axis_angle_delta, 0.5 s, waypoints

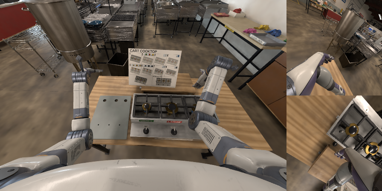R 668 -415 1043, 84 -3 -54, -54 2 -84, 96, tips 15 -12 123, 21 106 124, 4 107 125, -12 107 122, -28 104 102. L 725 368 1069, 79 -39 -47, -34 -92 18, 96, tips 15 12 123, 21 -106 124, 4 -106 125, -13 -107 122, -28 -102 104. Base. Head 0 52. Camera 126 5 1524, 62 0 -79, 0 -100 0

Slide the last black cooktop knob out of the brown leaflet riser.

right position: -0.1 -0.4 -0.1; rotation: 0.99 -0.17 0.00 0.2; thumb: 0.0 0.0 0.0; index: 0.0 0.0 0.0; middle: 0.0 0.0 0.0; ring: 0.0 0.0 0.0; little: 0.0 0.0 0.0
left position: 0.0 -0.4 0.2; rotation: 0.09 -0.05 0.99 0.4; thumb: 0.0 0.0 0.0; index: 0.0 0.0 0.0; middle: 0.0 0.0 0.0; ring: 0.0 0.0 0.1; little: -0.1 -0.3 -0.2
base: -0.3 -10.8 -1.2
